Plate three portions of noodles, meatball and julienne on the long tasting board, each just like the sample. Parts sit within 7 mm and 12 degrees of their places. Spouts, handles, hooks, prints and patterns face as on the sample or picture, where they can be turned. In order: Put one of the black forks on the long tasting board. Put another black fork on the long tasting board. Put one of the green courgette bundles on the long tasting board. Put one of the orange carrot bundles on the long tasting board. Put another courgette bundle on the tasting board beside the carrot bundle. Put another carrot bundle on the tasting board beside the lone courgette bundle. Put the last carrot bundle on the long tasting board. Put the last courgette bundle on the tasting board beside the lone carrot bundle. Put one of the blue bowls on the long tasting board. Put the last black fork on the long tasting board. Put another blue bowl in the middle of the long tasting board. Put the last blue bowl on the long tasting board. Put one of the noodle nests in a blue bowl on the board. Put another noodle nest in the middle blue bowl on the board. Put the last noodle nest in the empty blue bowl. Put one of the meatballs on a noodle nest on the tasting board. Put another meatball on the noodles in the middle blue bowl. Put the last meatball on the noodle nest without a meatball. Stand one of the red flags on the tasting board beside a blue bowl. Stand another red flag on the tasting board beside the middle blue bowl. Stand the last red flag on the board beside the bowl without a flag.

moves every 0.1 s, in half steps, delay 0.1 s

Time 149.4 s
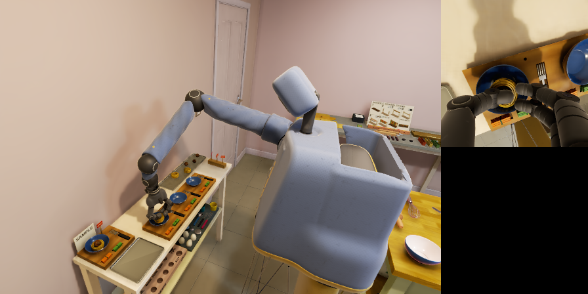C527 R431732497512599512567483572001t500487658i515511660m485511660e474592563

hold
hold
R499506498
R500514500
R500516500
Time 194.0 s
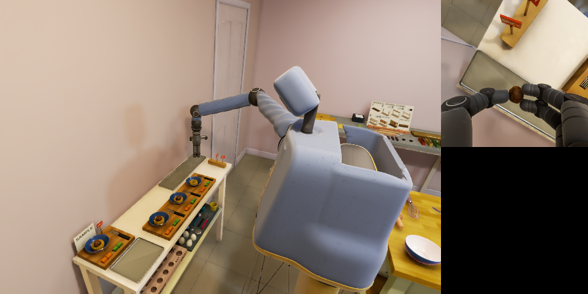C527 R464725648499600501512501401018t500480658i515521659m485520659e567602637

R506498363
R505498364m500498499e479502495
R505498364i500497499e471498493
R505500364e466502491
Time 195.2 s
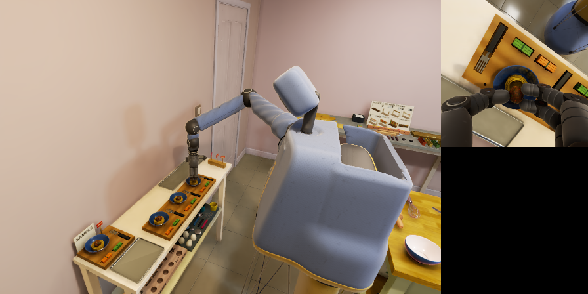C527 R466729583500600500512500401017t500480658i515520660m485520660e552605633

hold
R501498497
hold
R501498497
hold
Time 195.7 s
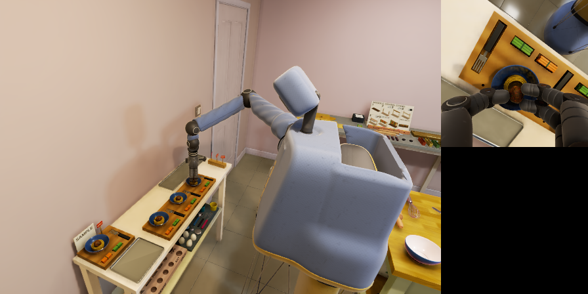C527 R466730583500600500512500401017t500480658i515520660m485520660e552605633

hold
R503506501e500500500
R502514504
R501514502
R500512500
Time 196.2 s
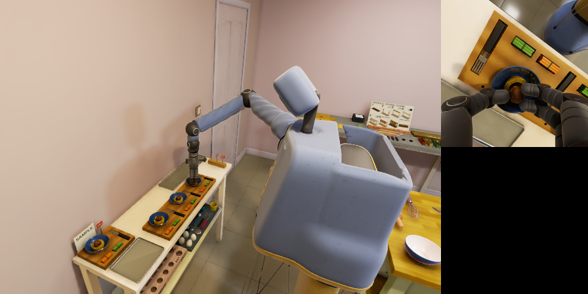C527 R466732584500600500512500401017t500480658i515520660m485520660e552605633

R501510497
R501508497
Rt500501500i500499500
Rt500499500i500501500m500501500
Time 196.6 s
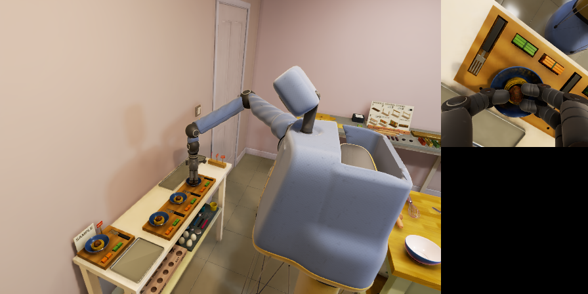C527 R466735584500600500512500401017t500480658i515520660m485520660e552607633

Rt500498500i500502500m500502500
Rt500496500i500504500m500504500
hold
Rt500497500i500501500
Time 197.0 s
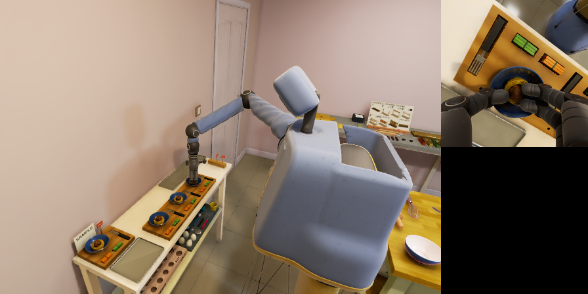C527 R466735584500600500512500401023t500477658i515523660m485523660e552607633

hold
hold
hold
R501484497
R501468497
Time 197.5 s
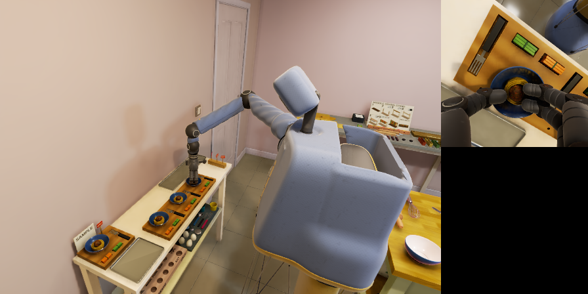C527 R466734584500600500512500401026t500475658i515524660m485524660e552606633

R501452497
R501446497
R501456497
R501470497
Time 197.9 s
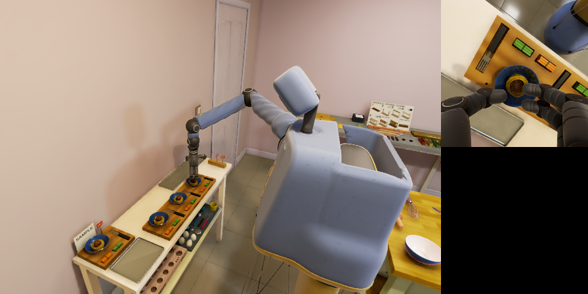C527 R466725584500600500512500401026t500475658i515524660m485524660e554602634

R500484496
hold
hold
hold
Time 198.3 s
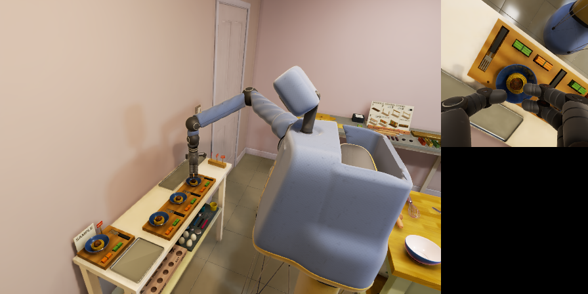C527 R466723584500600500512500401026t500475658i515524660m485524660e554602634

Rt500499501i500501500m500501501
Rt500492508i500508507m500508507
Rt500473518i500528517m500528517
Rt500455519i500551518m500551518
Rt500447509i500555509m500555509
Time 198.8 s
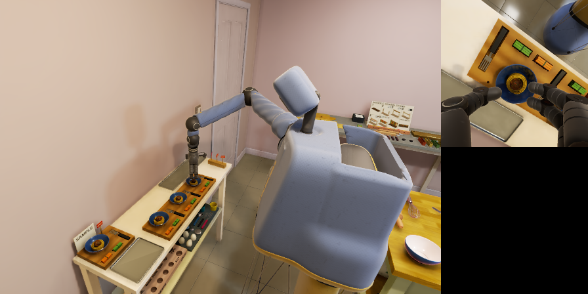C527 R466723584500600500512500401082t500448677i515553678m485553678e554602634

hold
Rt500479496i500517497m500517497
Rt500491498
Rt500496499
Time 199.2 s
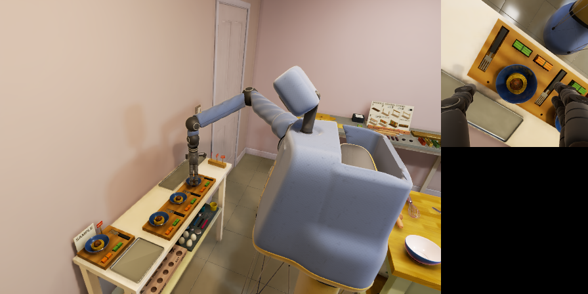C527 R466723584500600500512500401152t500409677i515590678m485590678e554602634

Ri500501500m500501500
R502494499
R504478503e507486501
R508458507
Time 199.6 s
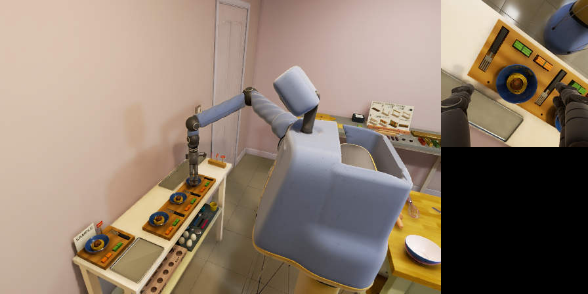C527 R466722585500600500512500401152t500408676i515591678m485591678e555600634

R521444523500502500500e535468506
R533444541t500505500i500496500m500496500e553460510
R544452556497502499500t500513500i500488500m500488500e568470513
R549466562t500512500i500488500m500488500e574490515
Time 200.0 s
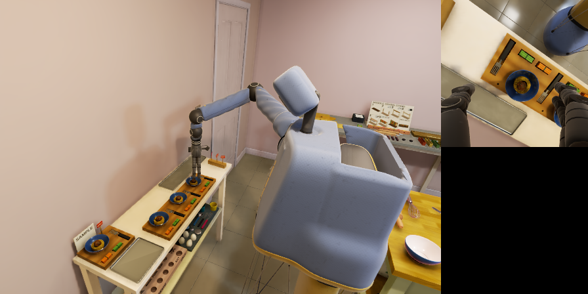C527 R472711593500600499511499401148t500414677i515585679m485585679e566593636

R552478568499502498500t500510500i500489500m500489500e574506515
R550482568499504498500t500507500i500489500m500489500e576514516
R552488568t500506500i500489500m500489500e575512512
R552492568499502498500t500505500i500489500m500489500
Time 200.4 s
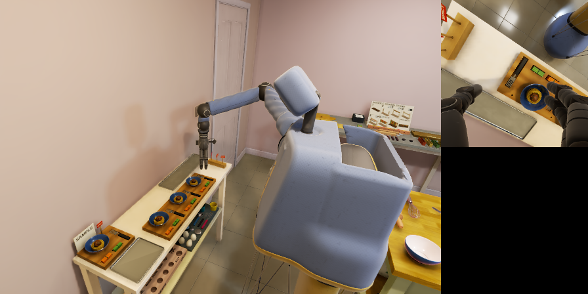C527 R483708608500600497510497400121t500426677i515570678m485570678e583594639

R553494569497502499500t500506500i500489500m500489500
R553494569t500507500i500489500m500489500
R555498568500502500500t500508500i500489500m500489500
R553498569499504498500t500509500i500489500m500489500e563516503
